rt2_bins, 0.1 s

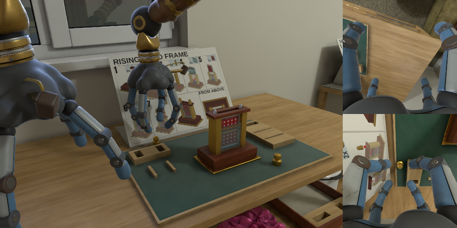R 797 -157 839, -1 0 -100, -63 77 1, 64, tips 0 -42 179, 42 0 179, 0 41 179, -42 0 179. L 547 145 906, 1 -10 -99, -83 56 -7, 195, tips 0 110 179, 110 0 179, 0 -110 179, -110 0 179. Base. Camera 154 155 1127, 81 -47 -35, -52 -85 -5

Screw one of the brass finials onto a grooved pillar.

0 128 128 128 128 128 128 171 128 128 128 128 128 128 128 128 128 128 128 128 128 128 128 128 128 128 0 128 128 128 128 128 128 128 128 128 128 128 128 128 128 128
